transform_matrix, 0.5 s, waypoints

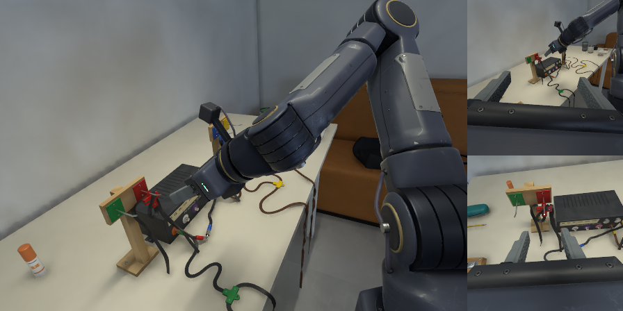R 403 -393 1033, 65 -49 -58, -60 -80 -1, 51. L 360 80 1137, 13 -99 -7, -97 -11 -22, 110. Camera 361 14 1315, -11 -87 -49, -98 17 -8
right matrix: 0.458 -0.605 0.652 0.403 -0.357 -0.797 -0.488 -0.393 0.814 -0.009 -0.581 1.033; gripper: 0.051
left matrix: -0.212 -0.968 0.131 0.360 -0.098 -0.113 -0.989 0.080 0.972 -0.223 -0.071 1.137; gripper: 0.110

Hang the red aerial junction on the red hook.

done
